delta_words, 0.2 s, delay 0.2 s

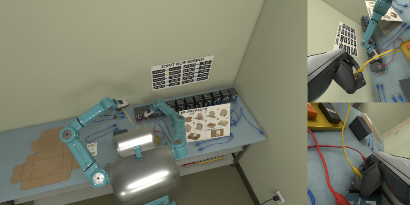R -126 1460 998, -6 99 13, -95 -1 -33, 3, tips 20 34 106, 18 59 110, 6 45 63. L -282 1095 841, -21 94 26, -78 0 -63, 2, tips 18 -34 106, 19 -57 108, 7 -45 63. Base. Camera 1492, -4 78 63, 100 5 0

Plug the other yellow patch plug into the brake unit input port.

R right 1 away 2 tipaway 0 open 10t499494500i499508498m500500503 L away 1 close 1t501490496i502511493m500500500
